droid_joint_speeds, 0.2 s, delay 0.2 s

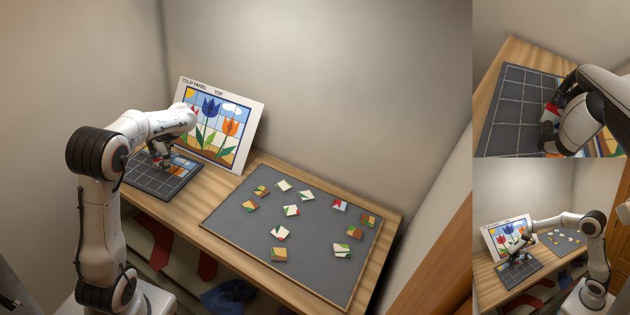R joints -7 10 106 25 62 -91, 566 194 51, -9 5 -99, 49 87 -1, 25, tips 23 35 155, 24 97 157, 9 64 89, -15 60 80, -31 59 72. Torso joints 357. Base. Camera -213 -435 858, 73 28 -62, 39 -92 4

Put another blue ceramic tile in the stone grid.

[-0.15, 0.41, -0.50, -0.21, 0.50, -0.49, 0.93, 0.000, 0.000, 0.000, 0.000, 0.000, 0.000, 0.000, 0.000, 0.000, 0.000, 0.000, 0.000, 0.000, 0.000, 0.000, 0.000, 0.000, 0.000, 0.00]
